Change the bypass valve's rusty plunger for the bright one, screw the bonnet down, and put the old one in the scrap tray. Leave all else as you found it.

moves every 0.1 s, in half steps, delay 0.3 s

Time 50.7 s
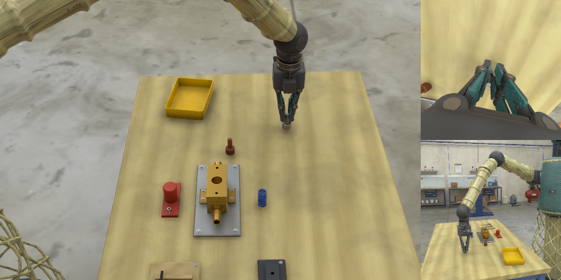C540 R541741561500600500600500496011e471600513

R446452432
R446460427
R443466424e476430463
R440470422
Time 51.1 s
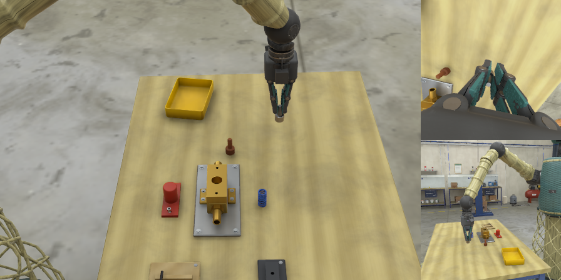C540 R534728552501600500600499496011e467582505

R438476423
R438480420
R440484422
R439488419
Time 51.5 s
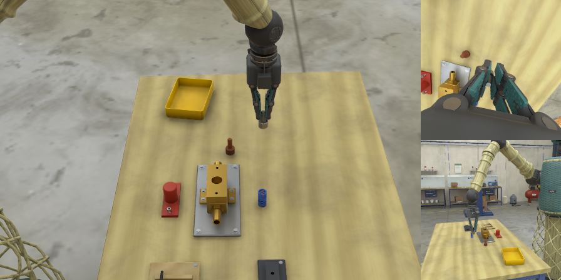C540 R521720535501600501600499496011e461566496

R438492420
R438498420
R441508423
R445522428
